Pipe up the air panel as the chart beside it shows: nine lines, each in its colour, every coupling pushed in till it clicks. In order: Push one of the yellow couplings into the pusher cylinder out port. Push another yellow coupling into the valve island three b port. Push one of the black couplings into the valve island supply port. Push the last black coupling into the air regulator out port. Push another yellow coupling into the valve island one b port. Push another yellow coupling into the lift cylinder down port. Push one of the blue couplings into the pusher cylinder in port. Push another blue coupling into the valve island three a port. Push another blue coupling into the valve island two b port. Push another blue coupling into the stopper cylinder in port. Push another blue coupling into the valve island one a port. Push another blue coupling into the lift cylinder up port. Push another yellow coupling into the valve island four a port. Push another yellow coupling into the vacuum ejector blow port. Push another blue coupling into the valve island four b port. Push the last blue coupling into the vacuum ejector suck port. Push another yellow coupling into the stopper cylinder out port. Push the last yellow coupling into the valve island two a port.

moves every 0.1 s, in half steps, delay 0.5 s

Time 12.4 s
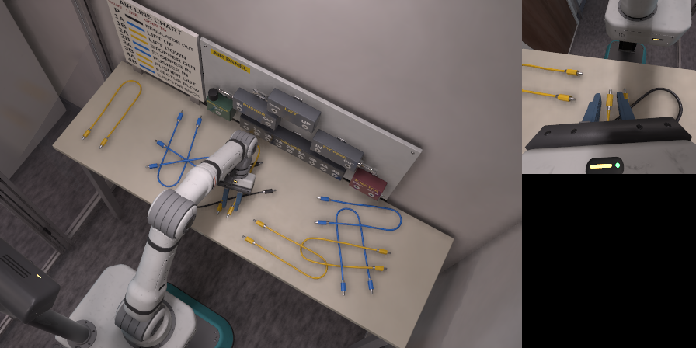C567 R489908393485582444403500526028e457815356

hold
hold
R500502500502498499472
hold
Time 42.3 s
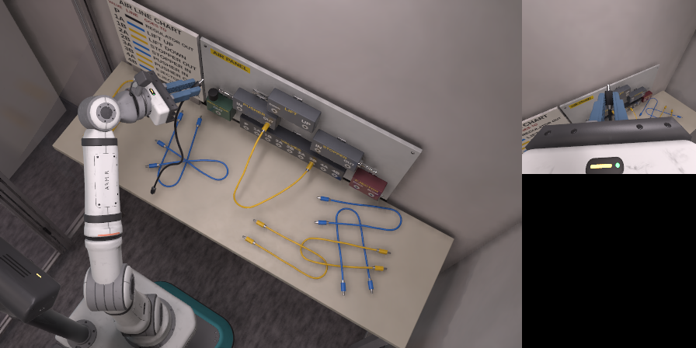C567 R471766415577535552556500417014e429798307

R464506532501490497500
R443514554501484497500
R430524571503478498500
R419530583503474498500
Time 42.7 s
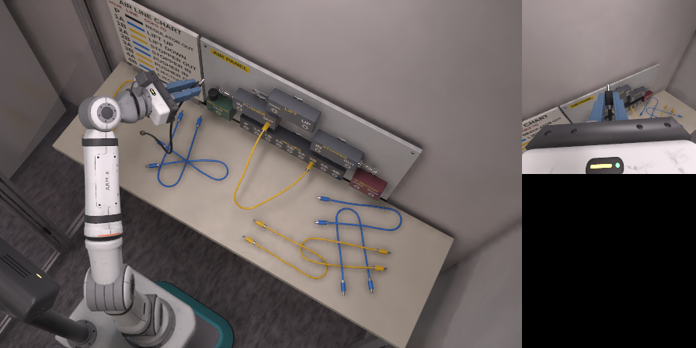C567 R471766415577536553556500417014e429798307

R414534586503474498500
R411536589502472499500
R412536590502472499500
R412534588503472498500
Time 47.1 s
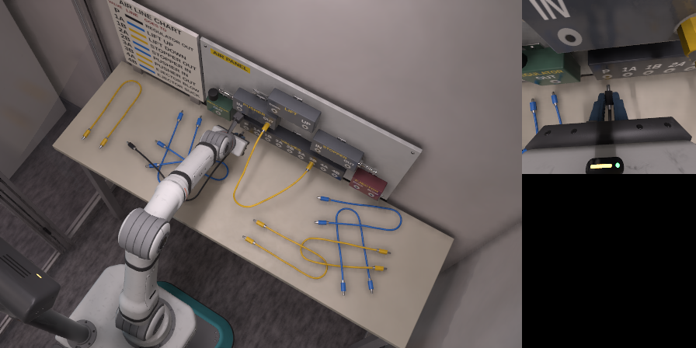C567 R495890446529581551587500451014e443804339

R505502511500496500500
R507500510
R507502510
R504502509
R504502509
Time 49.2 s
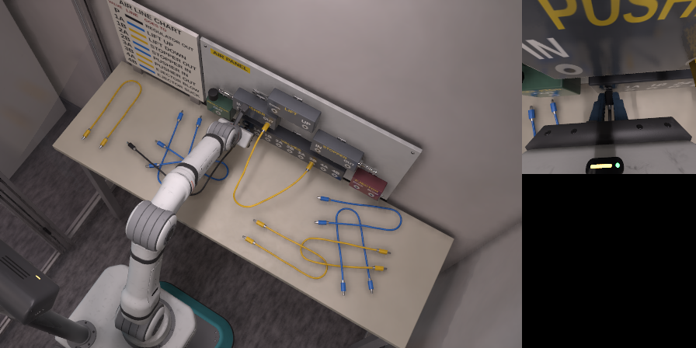C567 R498890452528582551588500452014e447807346

hold
hold
hold
R500502500
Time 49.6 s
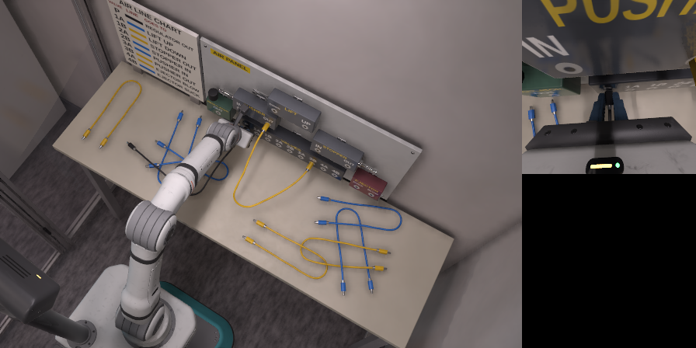C567 R498890452528581552588500452014e446807345

hold
hold
hold
R500502500500500500515
hold
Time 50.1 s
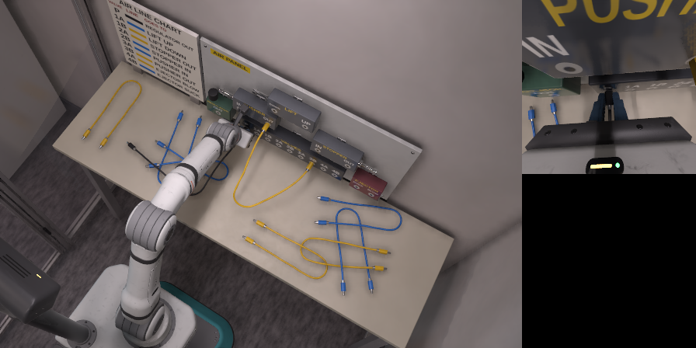C567 R498890452528581552588500452014e446807345

hold
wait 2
R494490492
R486472483502498499500
R471444476500492500500
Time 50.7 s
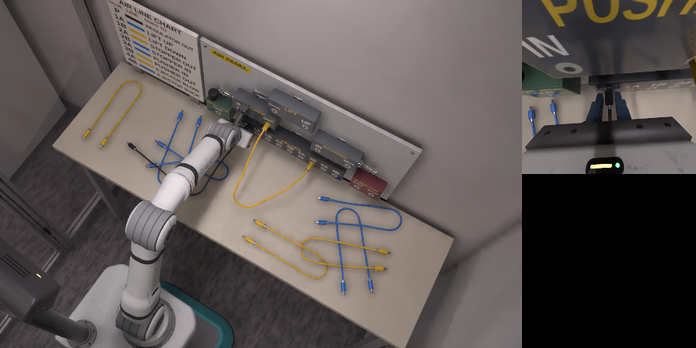C567 R498890453528581552588500452025e446807345

R456422472498486501500
R442406477497478502500
R430400483497472502500
R416410488498466501500
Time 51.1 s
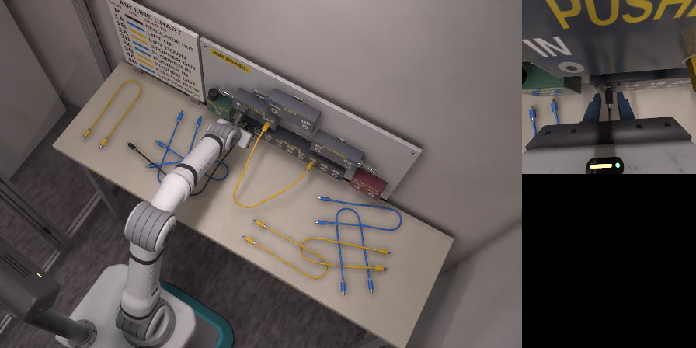C567 R498888452528581552588500453029e446806344

R402422485498460501500
R392432485498456501500
R388440485500454500500
R383458489501452502500
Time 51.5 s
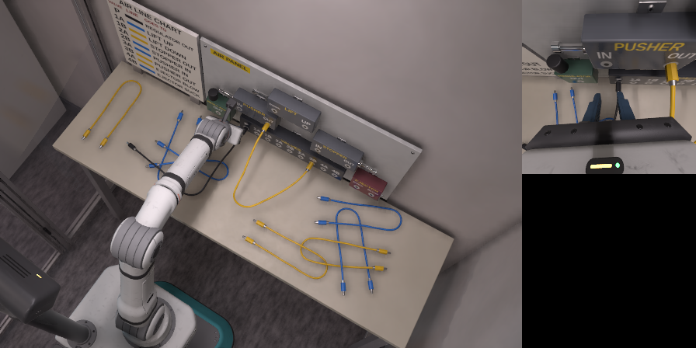C567 R487870446521582554593500464029e440802334

R376476493499450503500
R377512502498450501500
R383546510498450501500
R394574515498454501500
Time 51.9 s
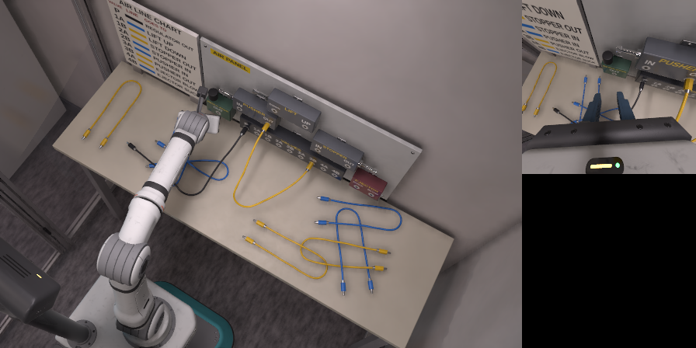C567 R466854443504582557600500493029e435799323

R405590517500458500500
R413600514501460502500
R420606511499462503500
R428612511499466503500
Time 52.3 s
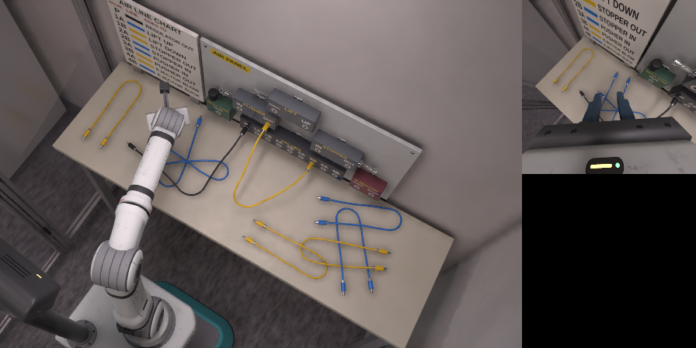C567 R440851442484582555596500529029e432798319

R434616510501468502500
R443614505500472500500
R452608504500478500500
R468590503501486502500
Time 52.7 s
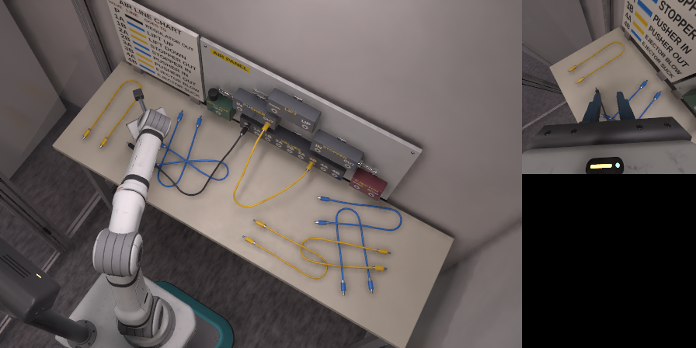C567 R420870446468582547582500557029e431800327

R487566499
R499536498500498500500
R499514498
R500504500
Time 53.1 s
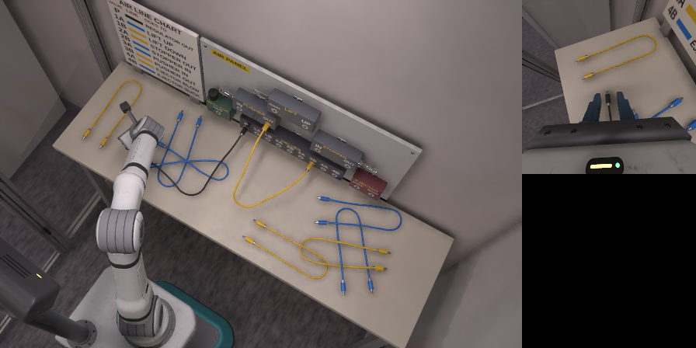C567 R407894448458582538568500574029e430803341

hold
hold
R507520495500502500500
R512538492500506500500
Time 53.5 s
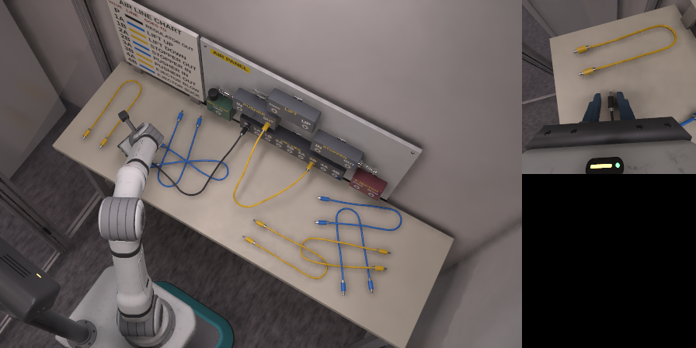C567 R404905448456582537564500577029e429807349

R510546493
R505544497
R502528499
R500512500
hold
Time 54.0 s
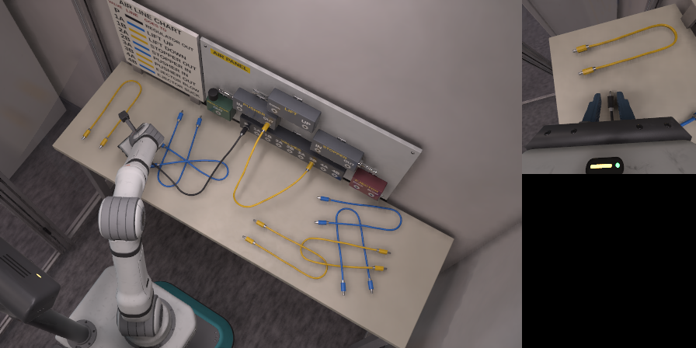C567 R404907447456582537564500576029e429807350

hold
hold
R500502500500500500472
hold
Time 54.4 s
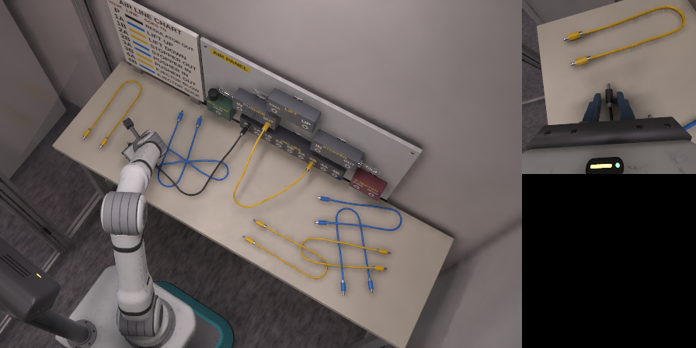C567 R406915447457582538566500575029e430809353

hold
hold
hold
hold
R502490499
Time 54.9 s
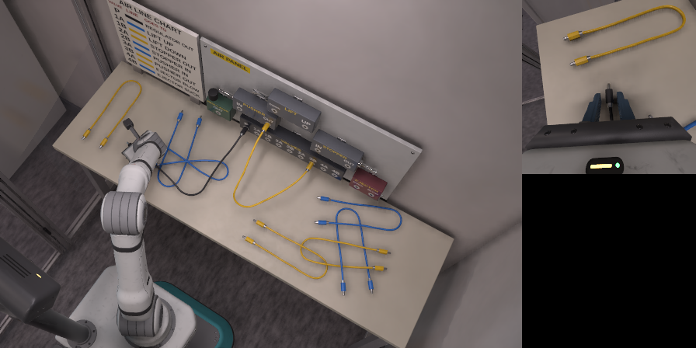C567 R405915447457582538566500575029e430809353

R502472499
R506448501500506500500
R515426504500512500500
R535410508500524500500
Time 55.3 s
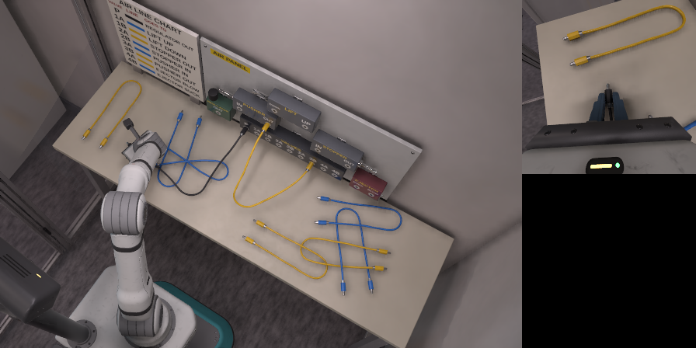C567 R405915447457582538566500575014e430809353

R557406512500538500500
R572410516500548500500
R579414519502554499500
R584422520503558501500
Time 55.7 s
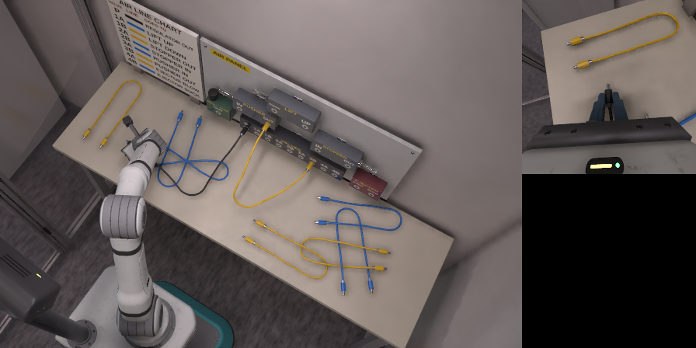C567 R406909447457582538567500574013e430807349

R590432521503558501500
R595460522502560499500
R601494520502560499500
R606526519504558499500
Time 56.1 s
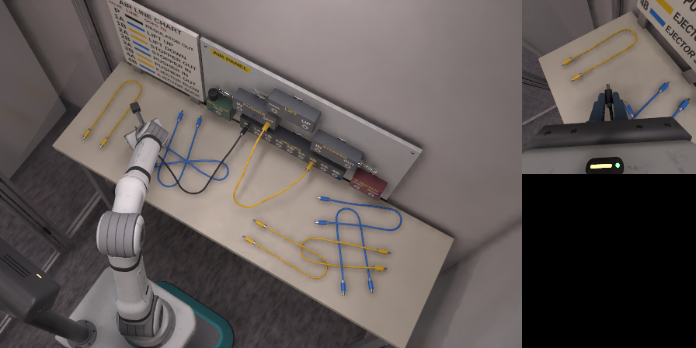C567 R417889449468582548584501554013e431802337

R607550518503556498500
R601558515503552498500
R593556515503548498500
R578548511503540498500
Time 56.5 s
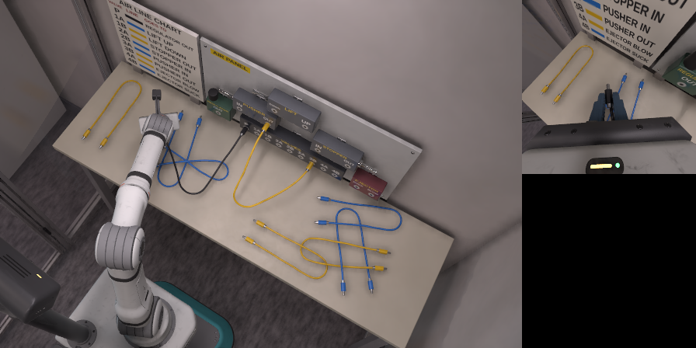C567 R436874453491581558599501514013e432800331

R557538509502530499500
R535524505502520499500
R516512501
hold
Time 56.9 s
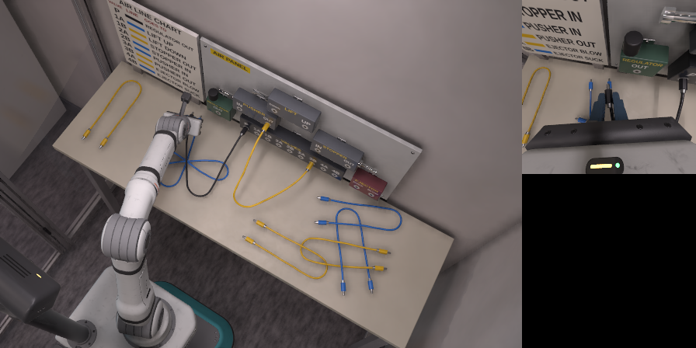C567 R459882457516579559596500473014e434802337

hold
hold
hold
R501502502
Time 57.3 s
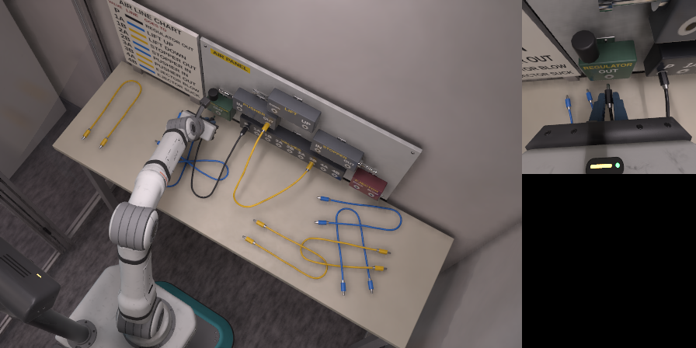C567 R472889459530578555588501452014e437805344

R503504508505502497500
R504504512508502494500
R502504510
R504502509
R507502510
R505502511
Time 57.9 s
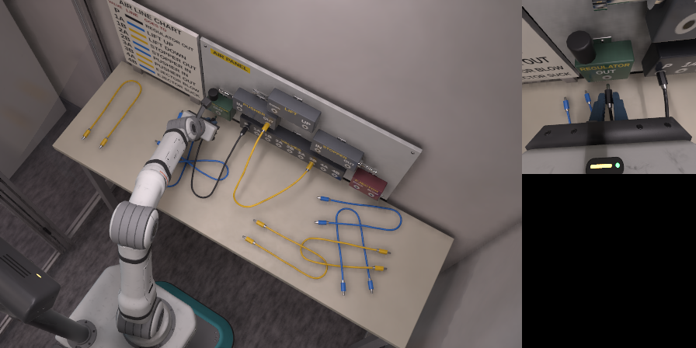C567 R472890459530578555587500451014e437805345

R504500509
R505502511
R506504513
R507504514
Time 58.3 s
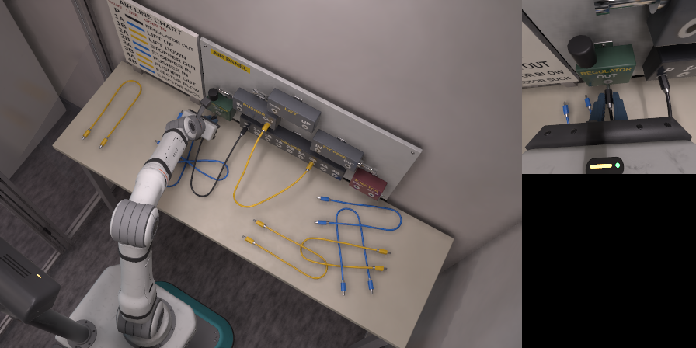C567 R473890461533575557587500450014e437806346

R507504514
R510504518
R510504522
hold
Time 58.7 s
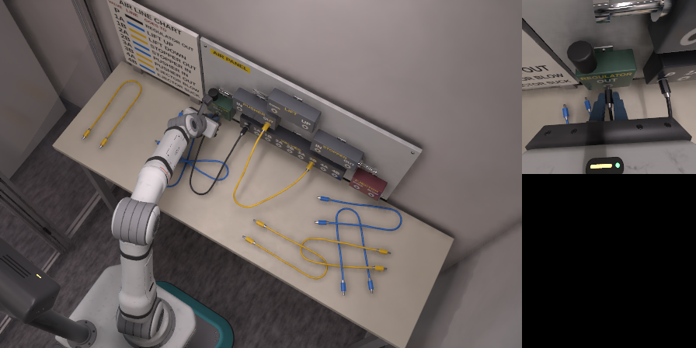C567 R474890463533575557587500450013e437807348

hold
R505502511
R502502506
hold
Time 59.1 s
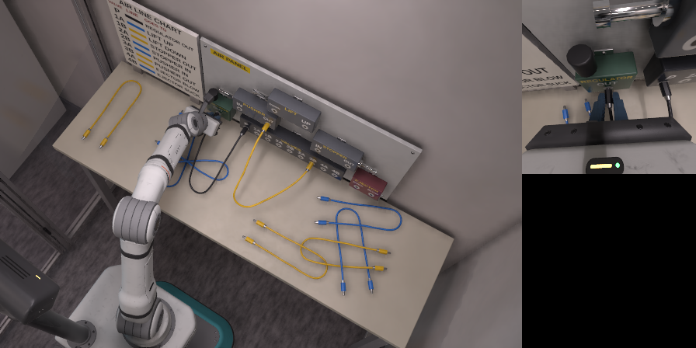C567 R475890464533576556587500450013e438807349

R501502504
hold
hold
R500502500500500500500
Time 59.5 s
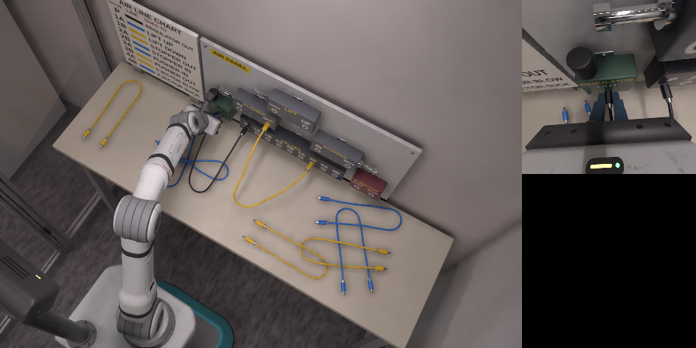C567 R475890465533576556587500450013e438808350

hold
hold
hold
R500502500500500500515
hold
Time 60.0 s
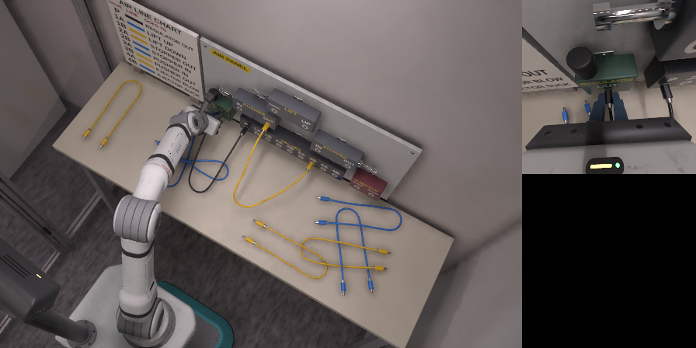C567 R475890465533576557587500450013e438807350

hold
hold
R499502498
R494496487502500499500
R488484472503498501500
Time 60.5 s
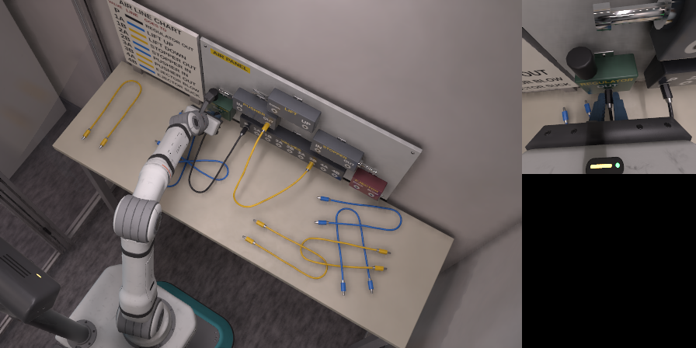C567 R475890465533576557587500450013e438807349

R490460454503494501500
R498438441500492500500
R510418437500488500500
R521404439502484499500
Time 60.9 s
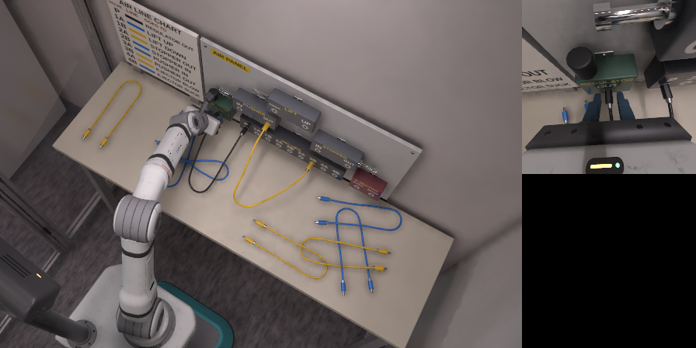C567 R475890465533576557587500450028e438807349

R527400440502482499500
R529400441500480500500
R531402440500478500500
R533404436500474500500
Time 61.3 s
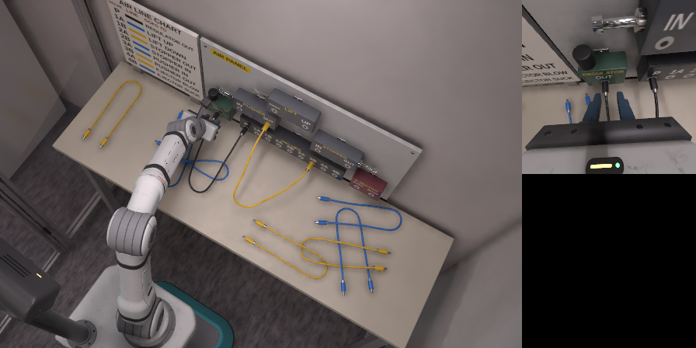C567 R474882456531575559588500453028e436803338

R536410429500470500500
R538414425502466499500
R541420418502460499500
R543430414500456500500
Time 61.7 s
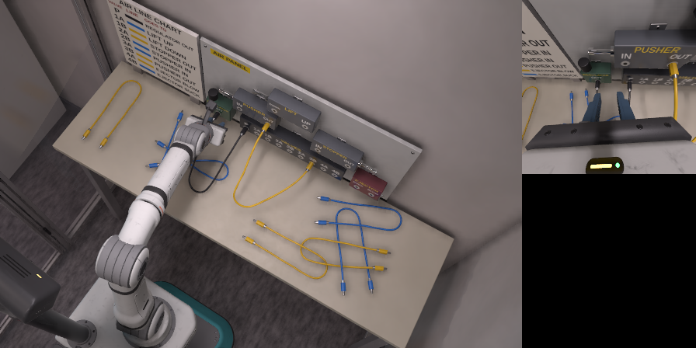C567 R479860442523574563594500465028e434798320

R543466407500454500500
R540510404500452500500
R533554411498458501500
R524588425498464501500
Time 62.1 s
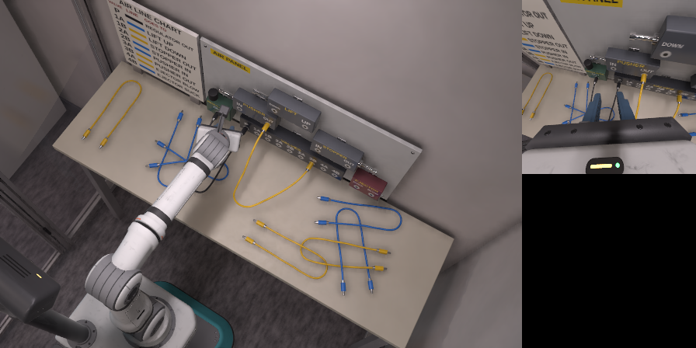C567 R486840427509573568599500486028e431798310

R516608435498466501500
R516614438498466501500
R516614443498464501500
R515614444500462500500
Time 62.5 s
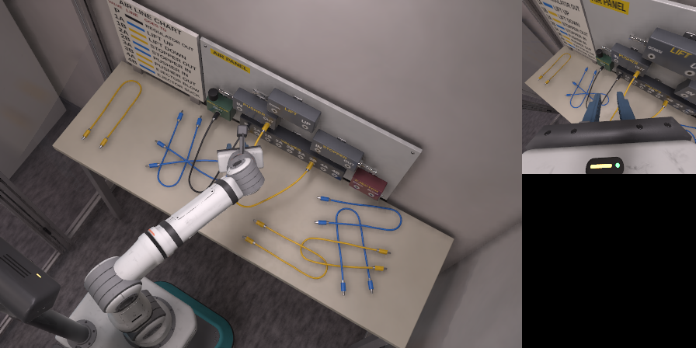C567 R494831407486573567598499520028e431798309

R515614444501462502500
R513612445501462502500
R514612446500462500500
R514610446500462500500
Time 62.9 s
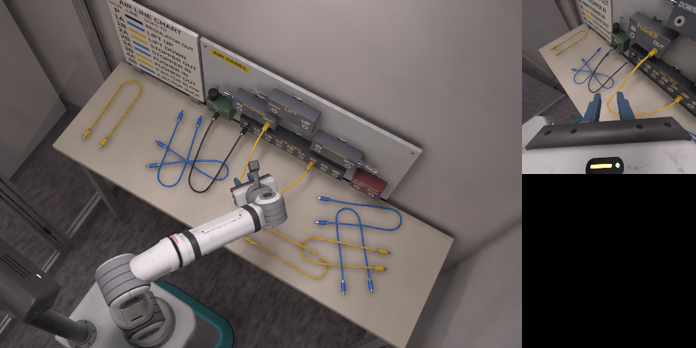C567 R499851392469572562589500545028e437798312

R511606453501466502500
R508598463500474500500
R504580478497484499500
R503558491
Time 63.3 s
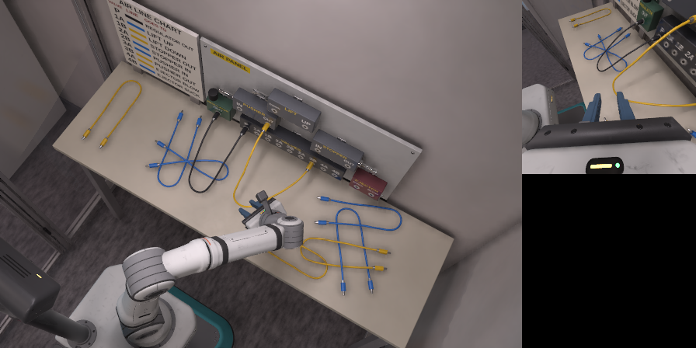C567 R502875380452571551573500568028e451800317

R501532497500498500500
hold
hold
hold
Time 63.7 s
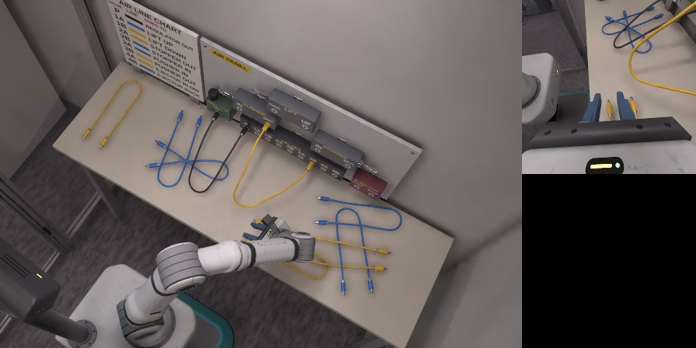C567 R504898370440570539554500584028e467806321

hold
R502522499500498500500
R504542499501496502500
R504550499
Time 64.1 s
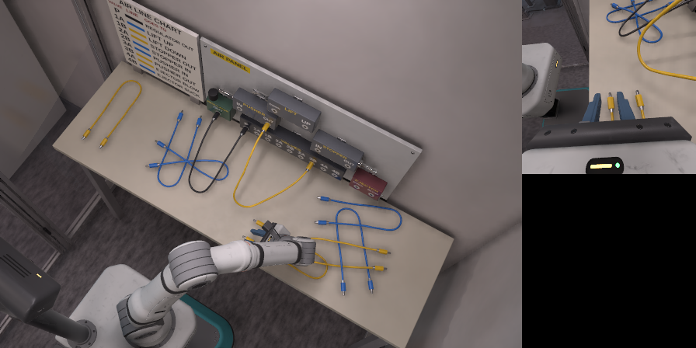C567 R505906369439570536551500586028e472808323

R502546499
R499528498
hold
hold
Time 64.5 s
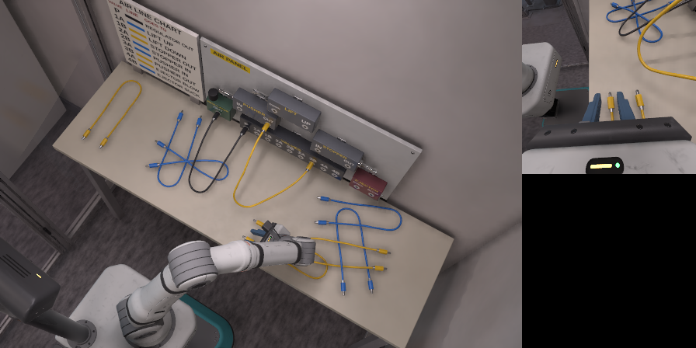C567 R505907369439571536551500586028e472809323

hold
hold
R500502500500498500472
hold
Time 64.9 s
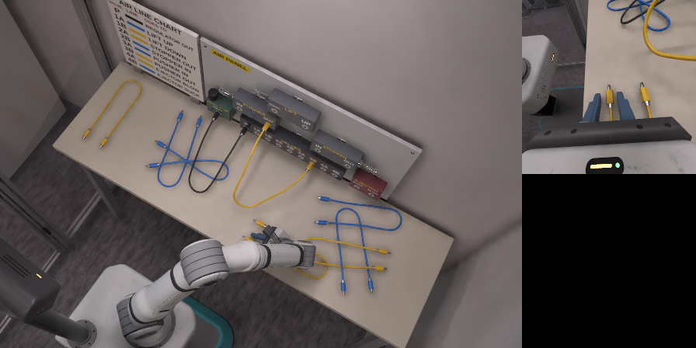C567 R505916369438570535550500587028e478812325

hold
hold
hold
hold
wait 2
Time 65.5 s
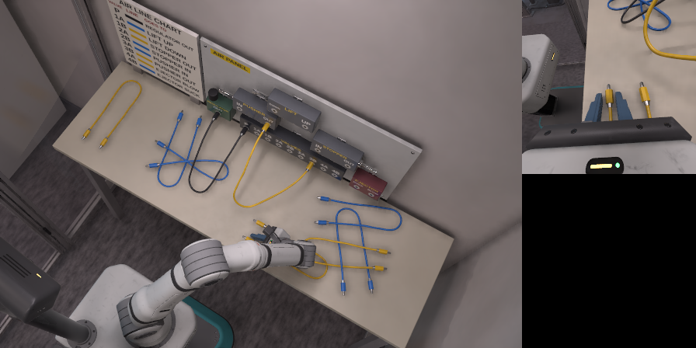C567 R505916369438570535549500587019e478812325

R500482500
R504456502500502500500
R518430509499506498500
R536416521500510500500
R560416534500518500500
R580422545501524502500
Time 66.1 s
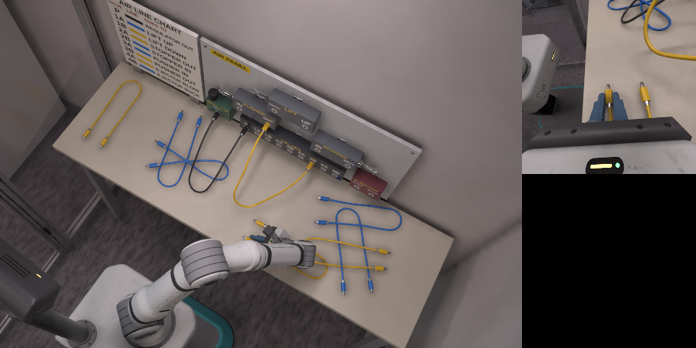C567 R505916369438570535549500587013e478812325

R587426549501528502500
R587424549501530502500
R577414544504532502500
R568404538505534504500
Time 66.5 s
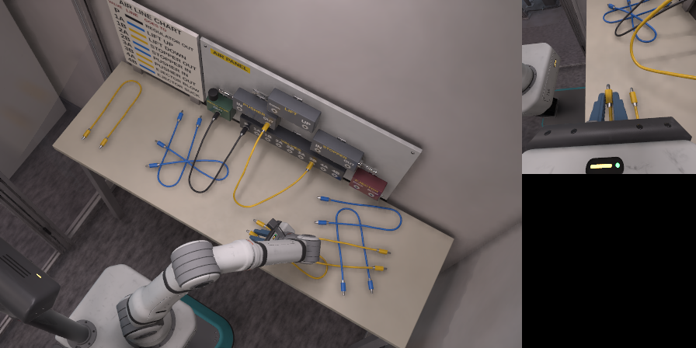C567 R509902371440571537553500585013e473809323

R552392530508536504500
R538384520509540506500
R518378509513542508500
R506376501515540507500
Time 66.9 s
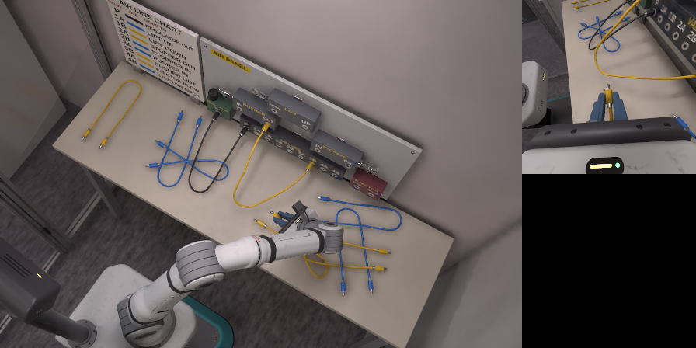C567 R527884381448570548568501573013e476811324

R499374498516540506500
R498374497518540505500
R498376497517540503500
R498376497517540503500
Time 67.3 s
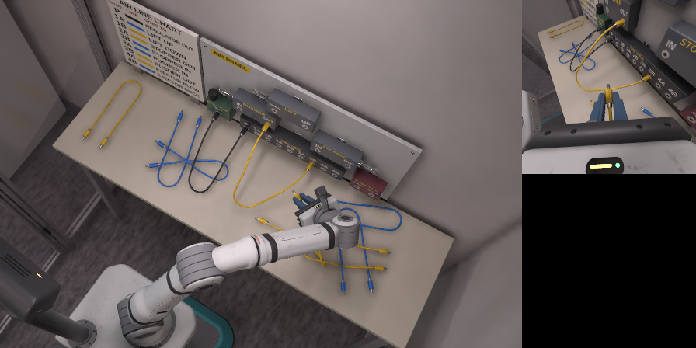C567 R539861387460566564585500552013e475810322

R496376498517540500500
R495376496517540500500
R495374496516540499500
R498374497518542497500
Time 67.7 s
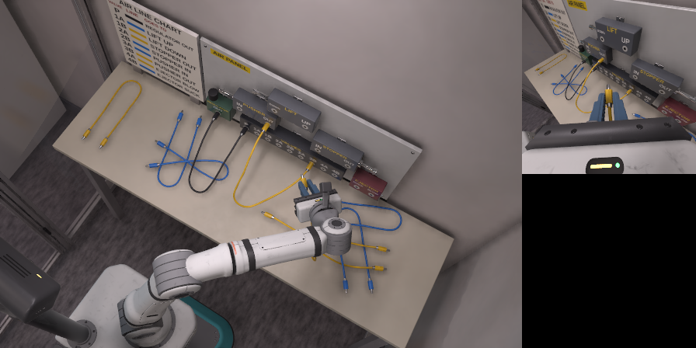C567 R539833387479556580597500525013e462803316

R498376497517542496500
R497378495515540494500
R498382497515538494500
R499394498514534493500
